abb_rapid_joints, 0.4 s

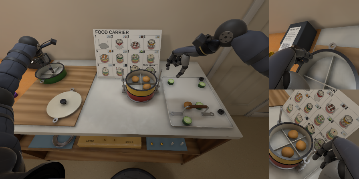R joints 87 40 -73 97 91 -67 19, 554 -70 1065, -14 16 -98, 74 67 0, 31, tips 15 15 124, 15 78 125, 6 43 74, -10 40 66, -21 40 59. L joints 61 59 -39 50 38 -70 41, 596 689 940, 0 0 -100, -55 -83 0, 96, tips 15 15 121, 21 -109 122, 4 -109 124, -12 -110 120, -28 -107 100. Torso joints 673. Base. Head 12 48. Camera 127 17 1383, 66 14 -74, 21 -98 0
T_ROB_R: MoveAbsJ [87.4,39.9,-72.6,97.3,90.6,-67.0,19.2], vmax, fine, tool0;
T_ROB_R: g_MoveTo 30.8;
T_ROB_R: Set_thumb [14.9,14.9,124.3];
T_ROB_R: Set_index [15.4,77.9,125.5];
T_ROB_R: Set_middle [6.3,43.4,73.9];
T_ROB_R: Set_ring [-9.5,40.0,65.6];
T_ROB_R: Set_little [-21.5,39.6,59.1];
T_ROB_L: MoveAbsJ [60.7,58.5,-38.8,49.8,38.4,-70.0,41.0], vmax, fine, tool0;
T_ROB_L: g_MoveTo 96.0;
T_ROB_L: Set_thumb [15.1,15.0,121.2];
T_ROB_L: Set_index [20.8,-108.7,122.3];
T_ROB_L: Set_middle [4.1,-109.5,123.8];
T_ROB_L: Set_ring [-12.4,-110.3,120.2];
T_ROB_L: Set_little [-28.0,-106.9,99.8];
Set_torso [672.7];
Set_base [0.0,0.0,0.0];
Set_head [12.0,47.9];

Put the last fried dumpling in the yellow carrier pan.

T_ROB_R: MoveAbsJ [84.3,45.7,-67.9,92.7,105.8,-74.1,-9.5], vmax, fine, tool0;
T_ROB_R: g_MoveTo 30.5;
T_ROB_R: Set_thumb [14.8,14.6,124.3];
T_ROB_R: Set_index [15.5,77.5,125.5];
T_ROB_R: Set_middle [6.3,43.4,74.0];
T_ROB_R: Set_ring [-9.5,40.0,65.1];
T_ROB_R: Set_little [-21.4,39.6,58.9];
T_ROB_L: MoveAbsJ [60.7,58.6,-38.8,49.9,38.4,-70.1,41.0], vmax, fine, tool0;
T_ROB_L: Set_thumb [15.2,15.1,121.2];
T_ROB_L: Set_index [20.7,-108.9,122.2];
T_ROB_L: Set_middle [4.1,-109.2,124.1];
T_ROB_L: Set_little [-28.1,-106.9,99.8];
Set_torso [671.9];
